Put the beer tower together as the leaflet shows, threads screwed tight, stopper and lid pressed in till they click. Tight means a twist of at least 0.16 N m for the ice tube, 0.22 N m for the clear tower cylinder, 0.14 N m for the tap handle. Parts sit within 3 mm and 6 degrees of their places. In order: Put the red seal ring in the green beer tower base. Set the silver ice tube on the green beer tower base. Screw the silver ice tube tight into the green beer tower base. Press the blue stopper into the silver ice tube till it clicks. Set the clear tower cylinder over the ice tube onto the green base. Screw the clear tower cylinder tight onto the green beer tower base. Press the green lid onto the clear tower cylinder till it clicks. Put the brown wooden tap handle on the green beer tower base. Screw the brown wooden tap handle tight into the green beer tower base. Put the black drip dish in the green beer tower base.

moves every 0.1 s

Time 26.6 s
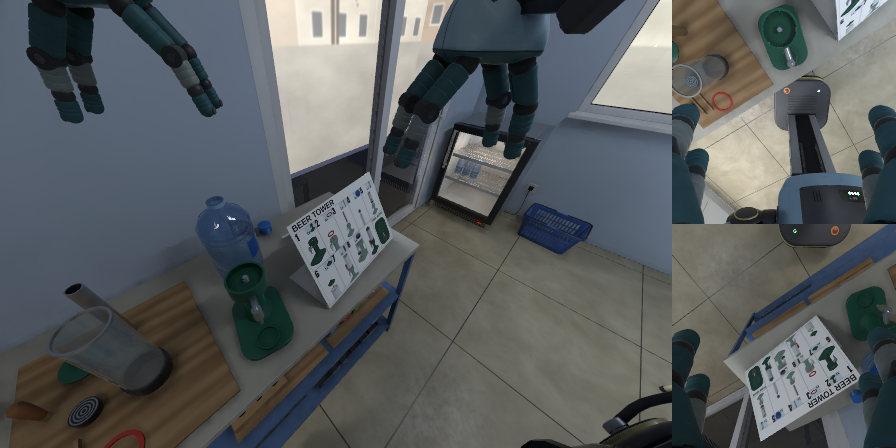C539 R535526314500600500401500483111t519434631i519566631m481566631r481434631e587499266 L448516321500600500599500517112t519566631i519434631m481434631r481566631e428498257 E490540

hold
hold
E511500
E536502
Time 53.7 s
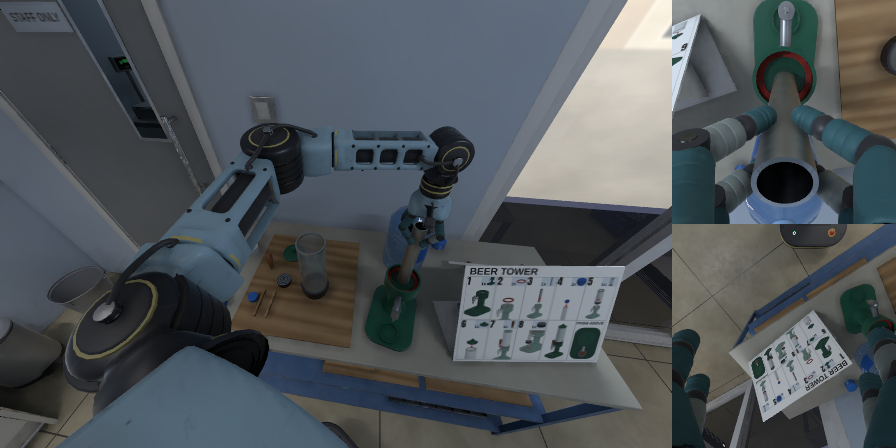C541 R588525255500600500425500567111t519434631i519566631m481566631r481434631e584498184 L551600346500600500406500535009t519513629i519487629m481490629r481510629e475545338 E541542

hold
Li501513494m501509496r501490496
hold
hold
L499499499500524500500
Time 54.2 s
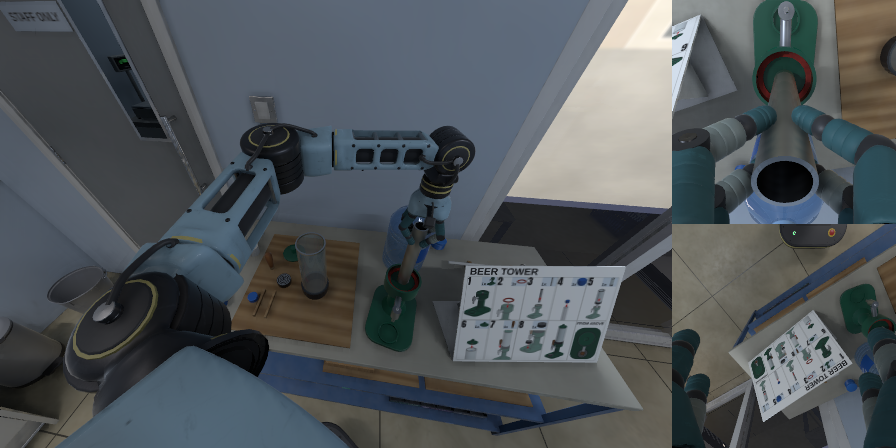C541 R588525255500600500425500567111t519434631i519566631m481566631r481434631e584498184 L551599345500600500406500535009t519513630i519487629m481490629r481510629e475545338 E541542

L499500499500548500500
L499500499500567500500
L499500499500572500500
L499500499500573500500
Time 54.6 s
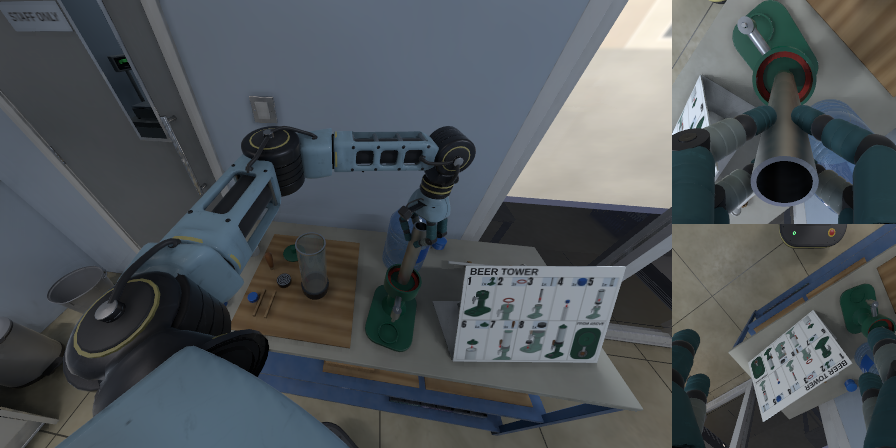C541 R588525255500600500425500567111t519434631i519566631m481566631r481434631e584498184 L551600345500600500455500589009t519512629i519487629m481490629r481511629e475546338 E541542

L499500499501573500500
L498500500501574500500
L499500500500574500500
L499500500500574500500
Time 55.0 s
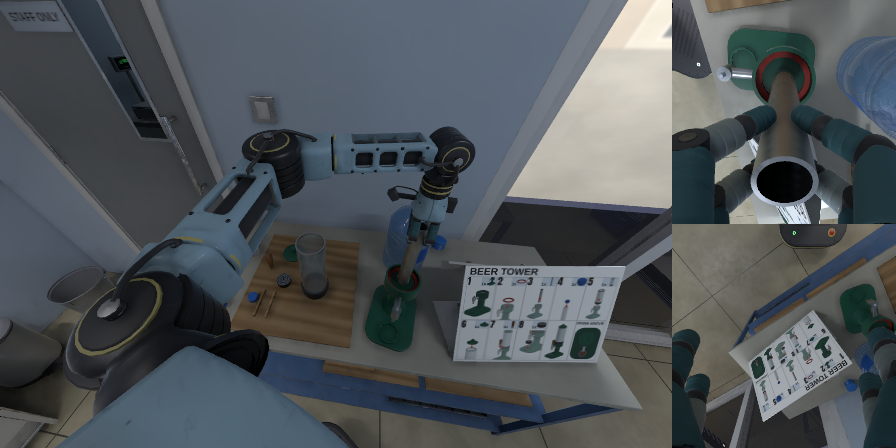C541 R588525255500600500425500567111t519434631i519566631m481566631r481434631e584498184 L551600345500600500539500592009t519512629i519487629m481490629r481510629e475547338 E541542

L499500500500574500500
L499500500500574500500e502501500
L499500500500574500500
L499500500500574500500
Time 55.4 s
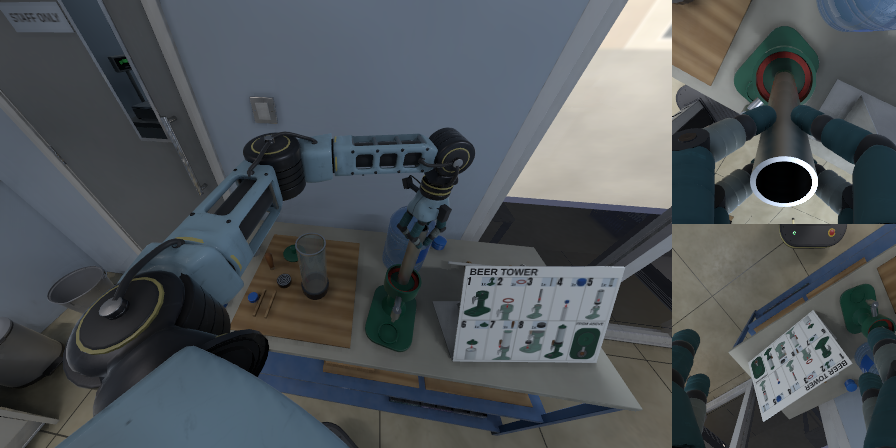C541 R588526255500600500425500567111t519434631i519566631m481566631r481434631e584498184 L551600345500600500596500530009t519512629i519487629m481490629r481510629e475549338 E541542

L499500500500574499500
L499500500500574499500i501514494m501509496r501490496
L499500500500573499500
L500500500500573500500
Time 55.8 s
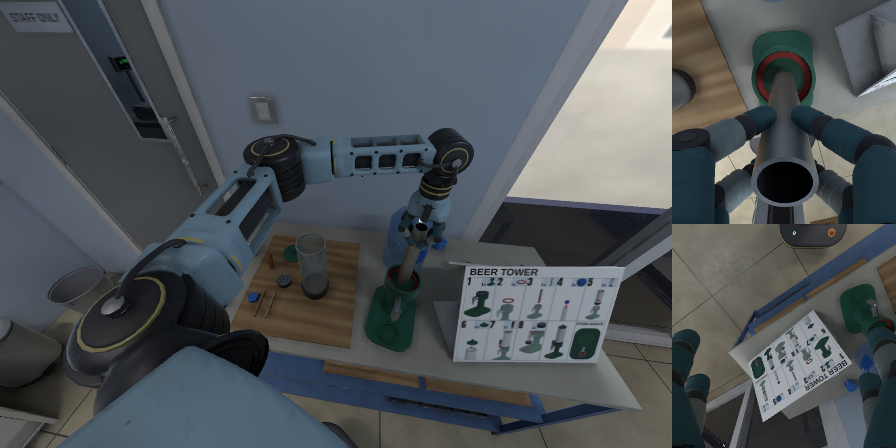C541 R588526255500600500425500567111t519434631i519566631m481566631r481434631e584498184 L551600345500600499584499446009t519512629i519487629m481490629r481511629e475550338 E541542

L500500500501574500500i501514494m501509497r501490496
L500500500500574500500i501514494m501509496r501490495
L500500500500574499500i501514494m501509496r501490495e502500500
L500500500500574499500i501514494m501509496r501489495
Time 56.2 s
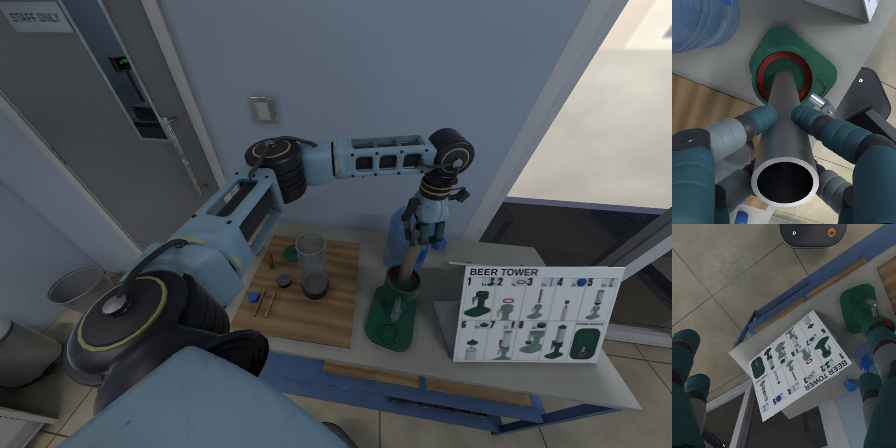C541 R588526255500600500425500567111t519434631i519566631m481566631r481434631e584498184 L551600345500600500514500401008t519512629i519487629m481490629r481511629e475550338 E541542

L500500499500574499500i501514494m501509496r501490496
L500500499500574500500i501513495m501508497r501489496
L500500499500574500500i501513495m501508497r501489496
L500500499500574500500i501514494m501508496r501489495
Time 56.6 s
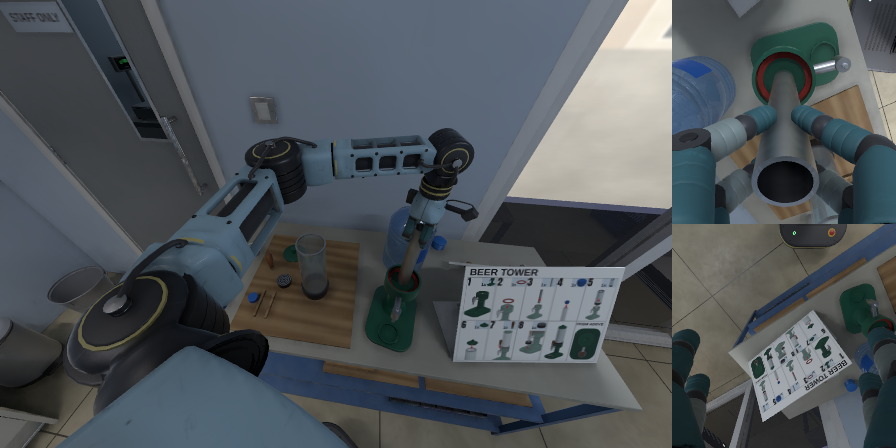C542 R588526255500600500425500567111t519434631i519566631m481566631r481434631e584498184 L551600345500600500433500426009t519512629i519487629m481490629r481511630e475551338 E541542

L500501499500570500500t499495498i501510496m501506498r501492497
L499501499500549500500t500498499i500504498m500502499r500497499
L499501499500522500500t500501500i500499500m500499500r500501500
L499501499500484500500t500503500i500497500m500497500r500503500
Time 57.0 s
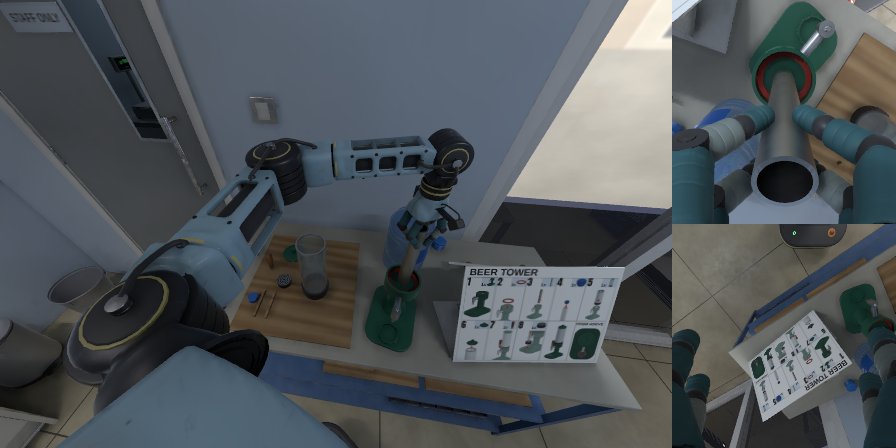C541 R588526255500600500425500567111t519434631i519566631m481566631r481434631e584498184 L551601345500600500405500468011t519513630i519486630m481489629r481512630e475551338 E541542

L499501499500454500500t500505500i500496500m500495500r500505500e500496499
L499500499500434500500t499509501i500492501m500489501r500511501
L499500498500427500500t499510501i500490501m500487501r500513501
L499498498500425500500t499506501i500494501m500492501
